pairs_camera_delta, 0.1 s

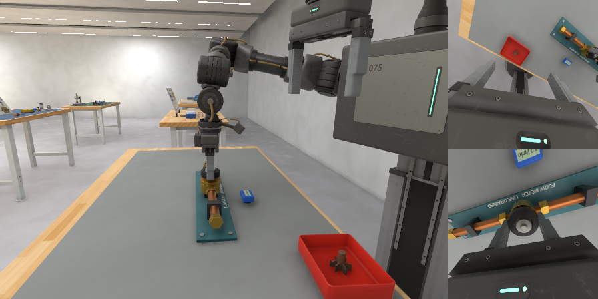R -41 66 755, 0 97 24, 4 24 -97, 57. L 149 -97 395, -1 97 24, -41 -23 88, 110. Base. Camera 331, 1 -97 -24

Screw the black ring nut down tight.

R: position x=+0 y=+0 z=+0 rotation rx=+0.2 ry=+27.2 rz=+7.2 grip=-8 | L: position x=+0 y=+0 z=+0 | base forward=+0 left=+0 turn_left=+0.0
